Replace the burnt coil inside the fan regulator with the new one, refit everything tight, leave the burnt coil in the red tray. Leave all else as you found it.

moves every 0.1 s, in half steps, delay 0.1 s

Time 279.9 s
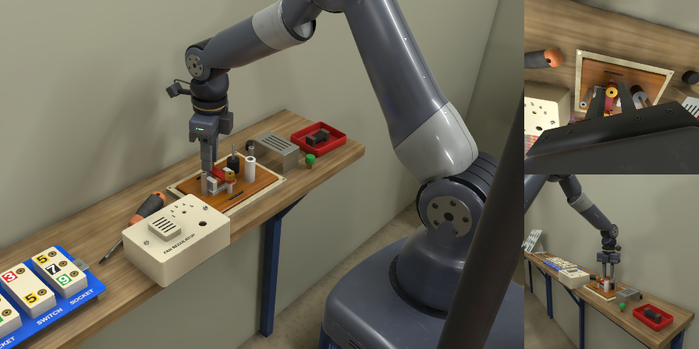C535 R480670495500600500522499597027e532557454

hold
hold
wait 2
R502498499501454502500
R502498499501406502500
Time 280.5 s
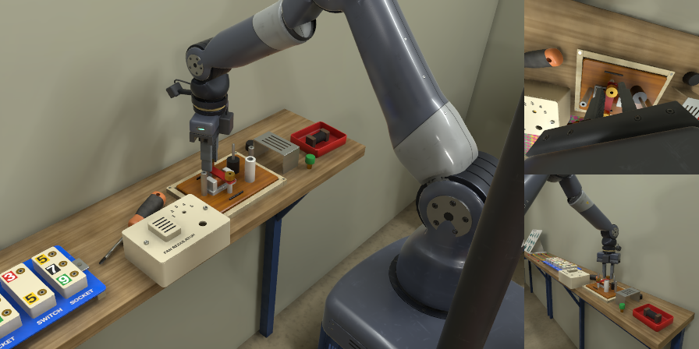C535 R480670495500600500521500598027e532557454

R503498500502386499500
R503498500502386499500
R502498499501386502500
R502498499501384502500
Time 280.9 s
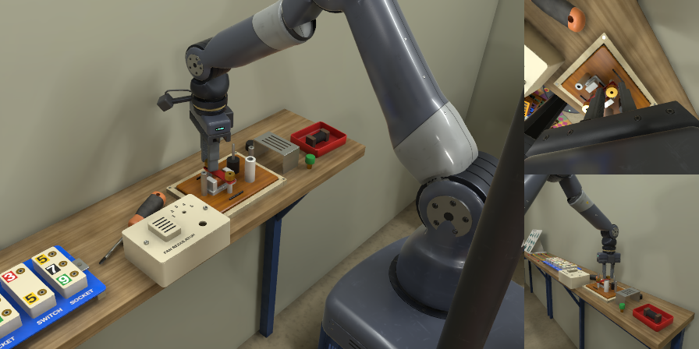C535 R480670495500600500448500586027e532557454

R503500500500386500500
R503500500502384499500
R503498500503386500500
R502498499501386502500
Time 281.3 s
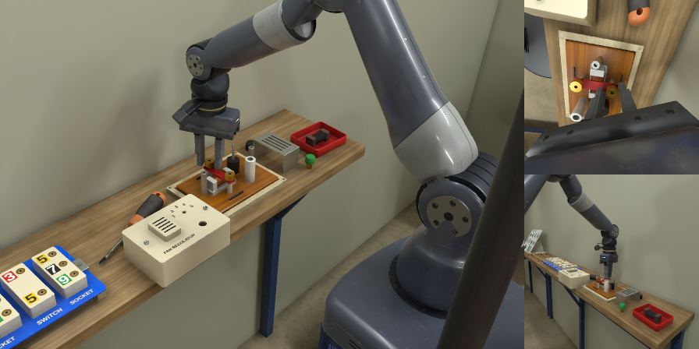C535 R480670495500600500401500517027e532557454

R502498499500386500500
R503500500502386499500
R502498499503386500500
R502498499501384502500
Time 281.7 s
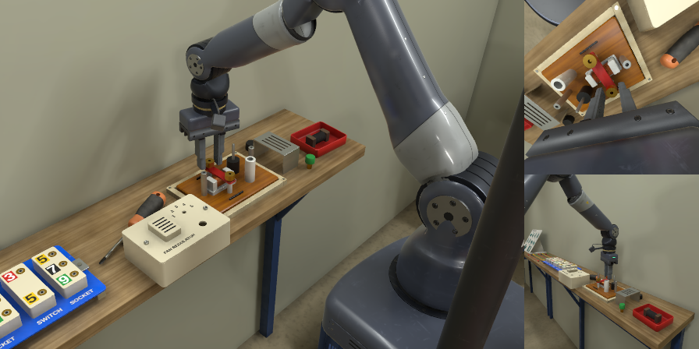C535 R480670495500600500416500446027e532557454

R502498499500384500500
R503500500502384499500
R503500500503384500500
R503498500501384502500
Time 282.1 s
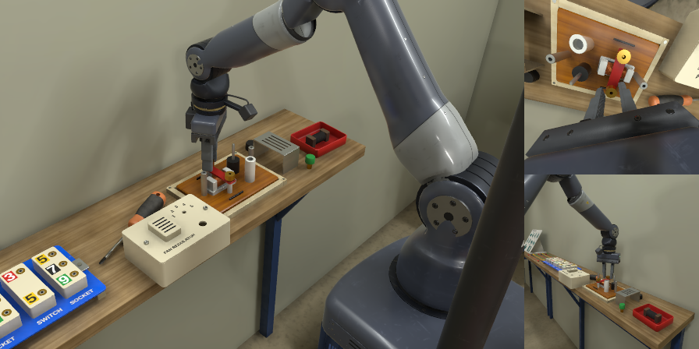C535 R480670495500600500496500400027e532557454

R502498499500386500500
R502498499503386500500
R502498499503386500500
R503498500501388502500
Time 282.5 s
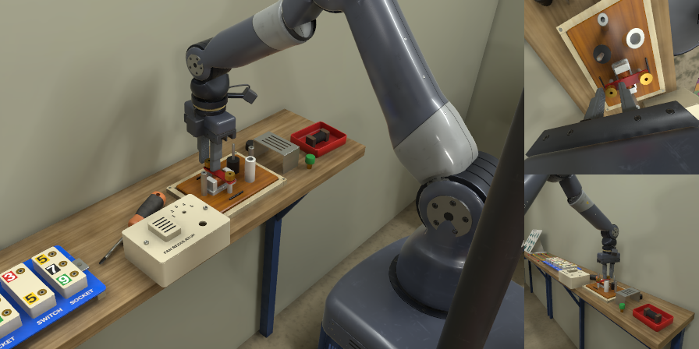C535 R480670495500600500574500433027e532557454

R503500500500386500500
R503498500502386499500
R502498499503384500500
R500498500501392502473
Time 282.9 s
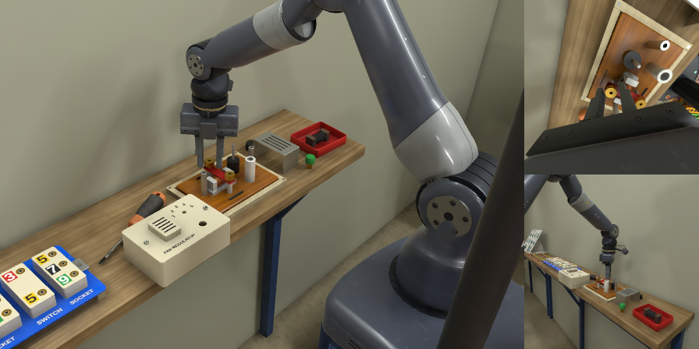C535 R480670495500600499600500499027e532557454

R502498499501434502500
R503498500
R503498500500496500500
hold
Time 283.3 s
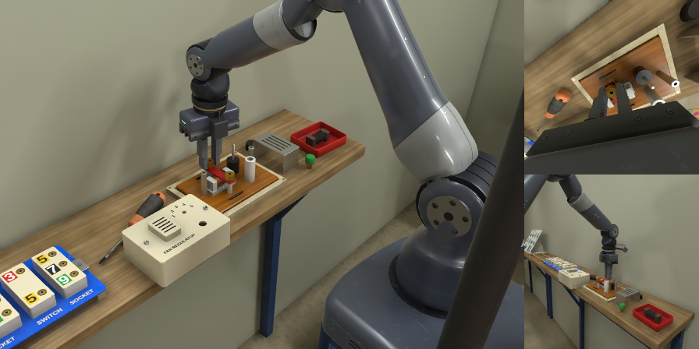C535 R480670495499600500581500558018e532557454

hold
R503498500500550500500
R503498500498598501500
R502498499498616501500
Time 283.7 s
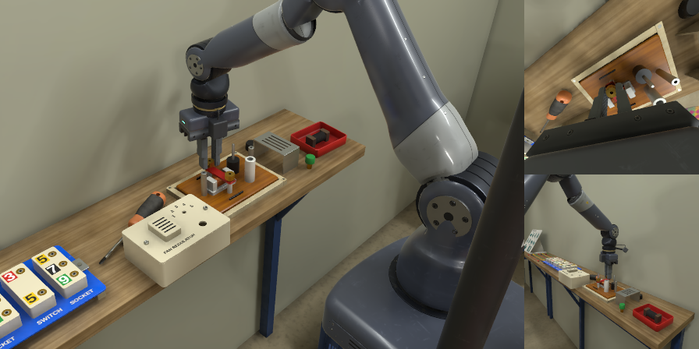C535 R480670495500600500588500547017e532557454

R502498499497618500500
R502498499497620500500
R502498499498620501500
R503498500498618501500
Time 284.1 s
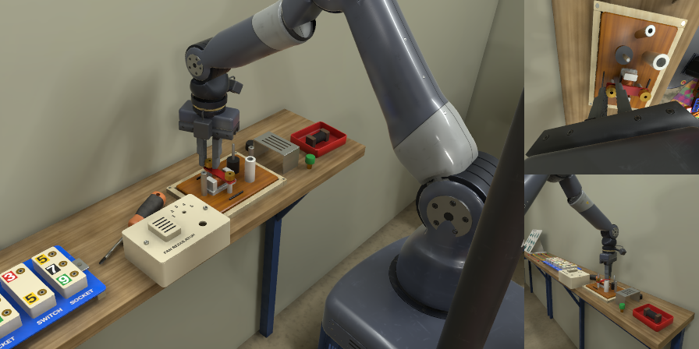C535 R480670495500600500592500462017e532557454

R503498500498618501500
R503498500498618501500
R502498499498618501500
R502498499498618501500
